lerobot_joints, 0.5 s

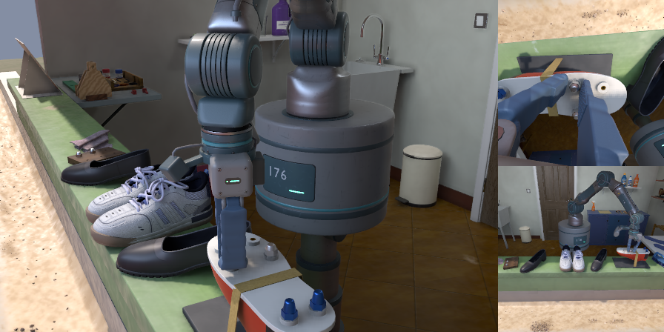R joints -20 46 88 0 46 -116, 612 211 144, -1 0 -100, -69 -72 1, 23. Torso joints 327. Base. Camera 1060 598 470, -74 -59 -33, -62 79 -1
{"j1.pos": -19.9, "j2.pos": 46.0, "j3.pos": 88.0, "j4.pos": 0.0, "j5.pos": 46.3, "j6.pos": -116.1, "grip.pos": 26, "t1.pos": 326.9, "forward.pos": 0.0, "left.pos": 0.0, "turn_left.pos": 0.0}

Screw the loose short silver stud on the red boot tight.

{"j1.pos": -19.8, "j2.pos": 47.0, "j3.pos": 86.3, "j4.pos": -0.1, "j5.pos": 47.0, "j6.pos": -150.6, "grip.pos": 10, "t1.pos": 326.9, "forward.pos": 0.3, "left.pos": 0.1, "turn_left.pos": 0.0}
